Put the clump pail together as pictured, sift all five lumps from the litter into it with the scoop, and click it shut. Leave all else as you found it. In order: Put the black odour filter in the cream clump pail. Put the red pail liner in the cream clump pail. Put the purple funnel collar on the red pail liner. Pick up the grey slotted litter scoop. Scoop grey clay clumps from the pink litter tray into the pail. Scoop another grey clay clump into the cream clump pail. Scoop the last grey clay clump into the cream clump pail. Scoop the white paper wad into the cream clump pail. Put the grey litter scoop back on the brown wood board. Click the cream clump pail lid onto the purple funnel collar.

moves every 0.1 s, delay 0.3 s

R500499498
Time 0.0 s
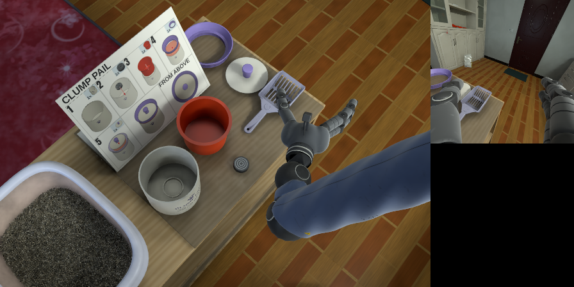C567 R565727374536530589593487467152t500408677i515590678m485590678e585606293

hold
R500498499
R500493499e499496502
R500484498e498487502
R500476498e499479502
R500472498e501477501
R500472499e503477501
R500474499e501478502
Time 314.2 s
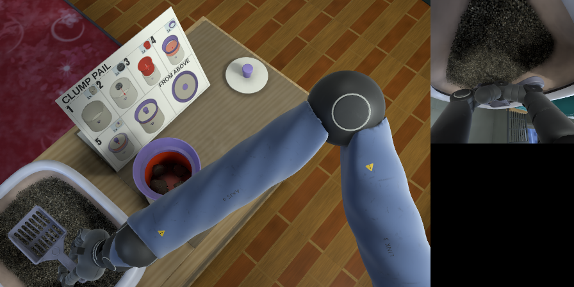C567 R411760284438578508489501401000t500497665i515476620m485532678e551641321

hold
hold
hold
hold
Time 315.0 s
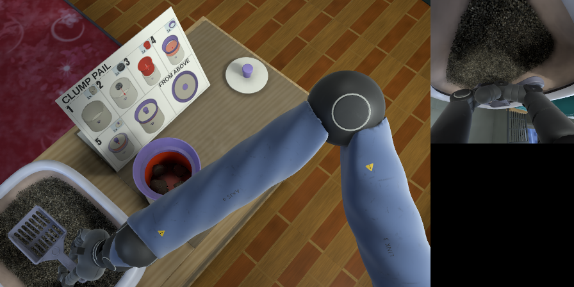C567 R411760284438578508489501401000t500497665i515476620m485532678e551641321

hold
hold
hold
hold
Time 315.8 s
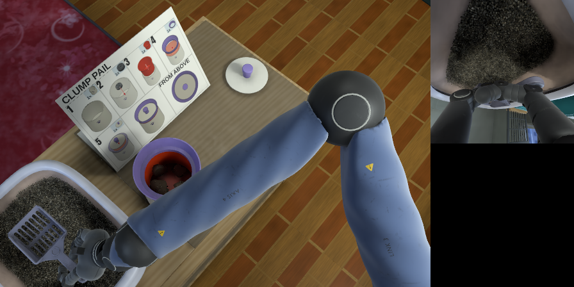C567 R411760284440580506489499401000t500497665i515476620m485532678e551641321

R488480504487500485500
R489479504488500485500
R489481504488499485500
R489481504488500485500
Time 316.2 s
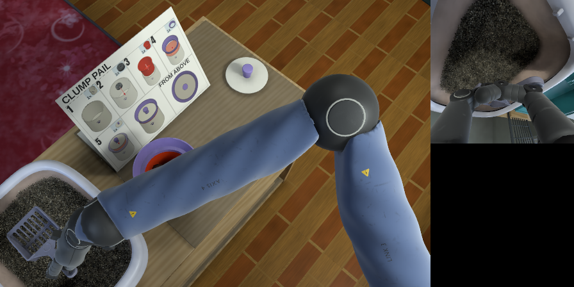C567 R406752286458590490486483402000t500497665i515476620m485532678e545639318

R488482504487500485500
R488482504487500485500
R489483504488500485500
R489483504488499485500
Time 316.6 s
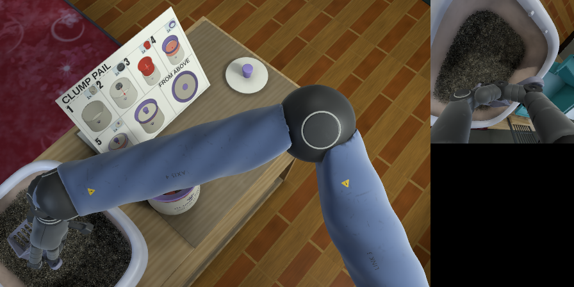C567 R403746288475594475482471406000t500497665i515476620m485532678e538639314

R488483504488499485500
R488484503489500486500
R493489500493500491500
R498495499
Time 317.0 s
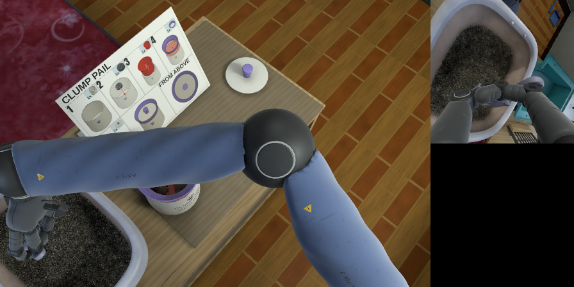C567 R399739290494590457475458413000t500497665i515476620m485532678e522641304

hold
hold
hold
R499499498
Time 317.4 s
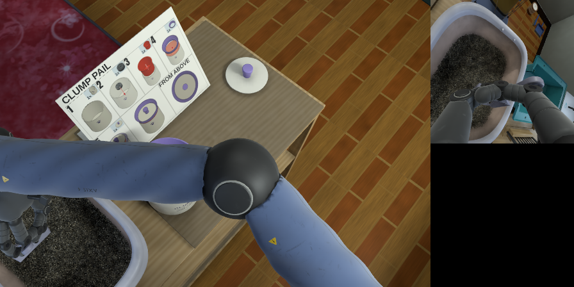C567 R396735291504586450470453417000t500497665i515476620m485532678e509642293

hold
R499499498
hold
hold
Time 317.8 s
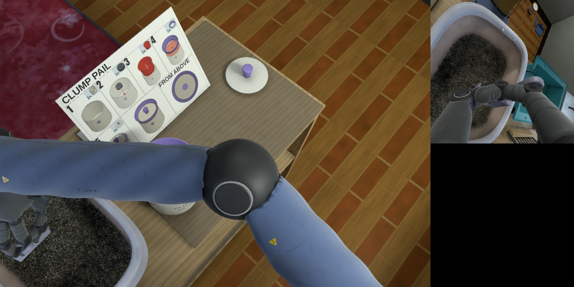C567 R396735291504586450470453417000t500497665i515476620m485532678e508642293

R500499498
hold
hold
hold
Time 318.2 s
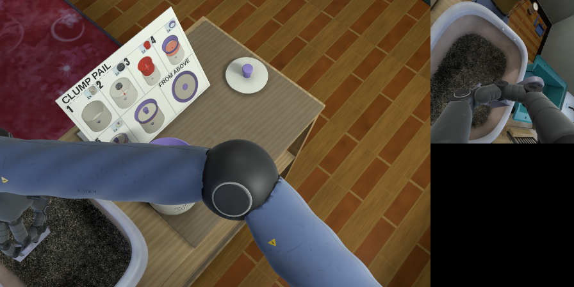C567 R396735291504586450470453417000t500497665i515476620m485532678e508642293

hold
hold
hold
hold
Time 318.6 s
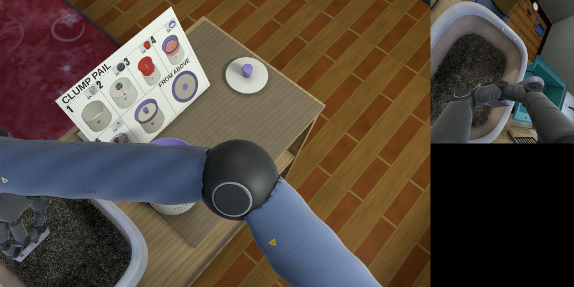C567 R396735291504586450470453417000t500497665i515476620m485532678e508642293

hold
hold
hold
hold
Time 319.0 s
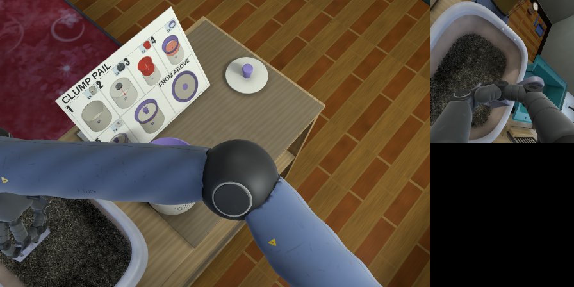C567 R396735291504586450470453417000t500497665i515476620m485532678e508642293

hold
R500514499501500502500
R499528499502500503500
R500535500503500503500
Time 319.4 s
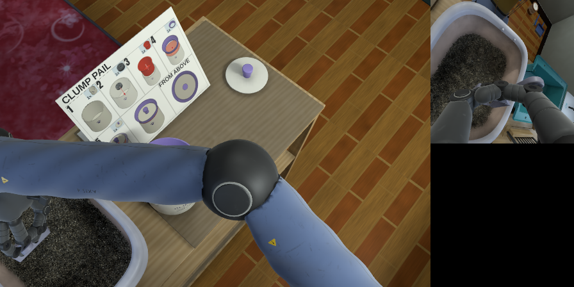C567 R396735291504586450470453417000t500497665i515476620m485532678e508642293

R499533499504500504500
R501529498505501506500
R502525497506501508500e516510522
R502522497507500508500e517508520
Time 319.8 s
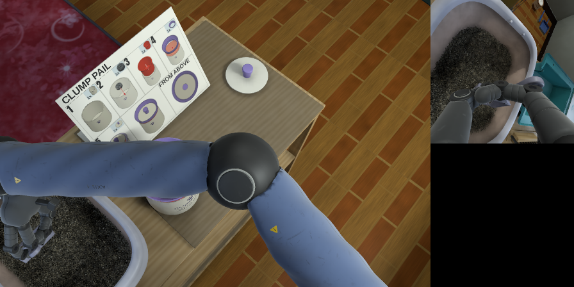C567 R395748291500588453473455415000t500497665i515476620m485532678e510649300

R502523497507500508500e515509518
R501524497508500509500e516511519
R501524498509500510500e517511519
R500522499510501512500e519509519
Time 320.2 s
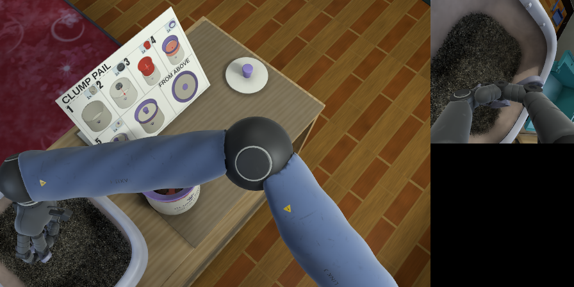C567 R396758291492592460476460412000t500497665i515476620m485532678e516651307

R499521500511501513500e518508517
R496519503510500512500e513508513
R493516506508499511500e507508509
R492513507508499510500e506507508
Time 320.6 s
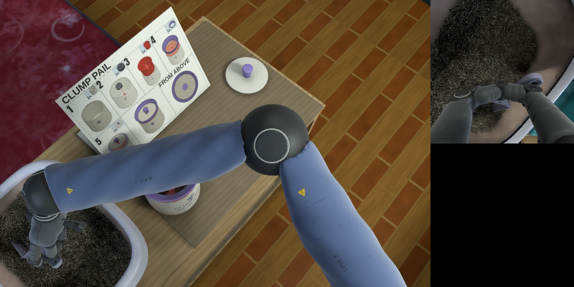C567 R396768291478594473482469407000t500497665i515476620m485532678e524654314

R495511506509499510500
R498508502510500512500
R501507498511501514500
R501508497512501514500
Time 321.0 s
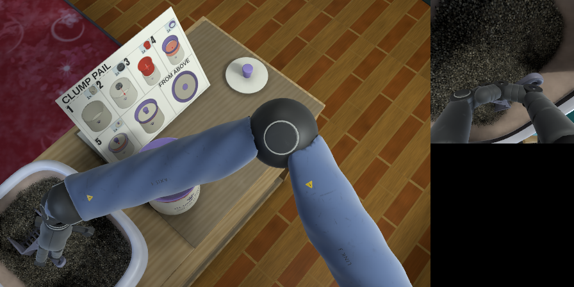C567 R393776294463592486488480403000t500497665i515476620m485532678e529656319

R499510498512501514500e506505506
R498511497512501514500i500499498
R498510498513502515500i500498497
R497506500513501515500i500497497
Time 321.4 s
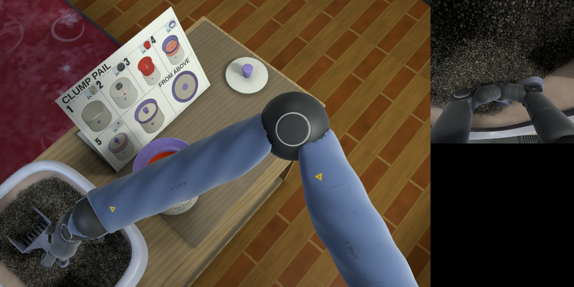C567 R393779294448585499490492401000t500497665i515476620m485532678e533657322

R496501503512501514500i500497497e500512505
R500491501508501510500i500498499e505503504
R507482497i500499501e510493502
R512475494e514486501
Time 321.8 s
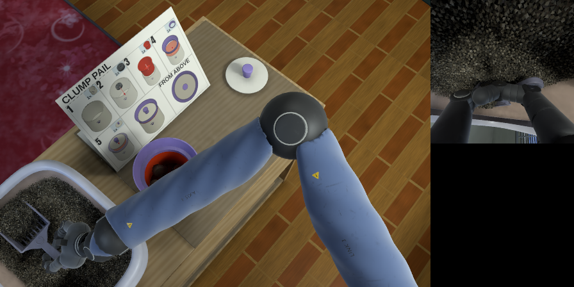C567 R391782295431570515488510401000t500497666i515473617m485532678e534661324

R515474491499499500500e515483500
R517475490498499498500e515482499
R519477488498500498500
R519478486498500498500
